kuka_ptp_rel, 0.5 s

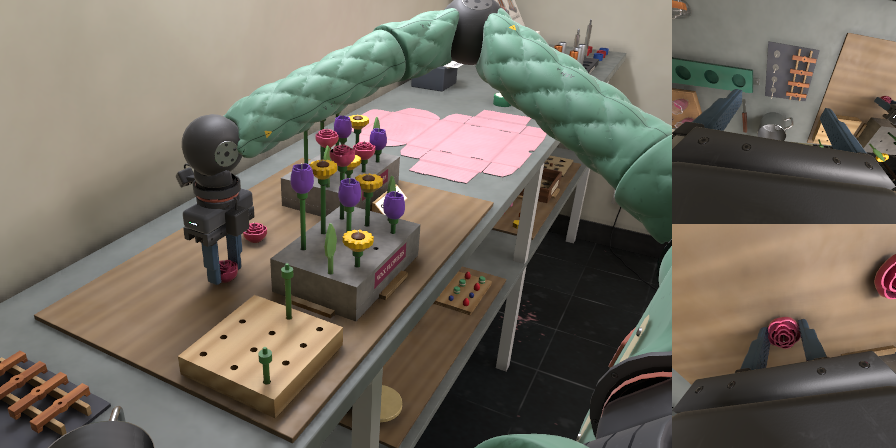R joints 113 24 -110 102 -72 76 -112, 737 26 29, 0 0 -100, 7 -100 0, 40. L joints 130 55 -111 92 112 -102 35, 766 418 280, 0 0 -100, 0 -100 0, 110. Torso joints 469. Camera 102 621 565, 51 -72 -47, -82 -58 0

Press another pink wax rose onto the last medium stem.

R: PTP_REL {A1 2.44, A2 0.38, A3 2.23, A4 0.13, A5 2.62, A6 2.98, A7 0.01}
R: GRIP(32.1)
L: PTP_REL {A1 0.02, A2 0.07, A3 0.00, A4 0.10, A5 -0.02, A6 0.02, A7 0.04}
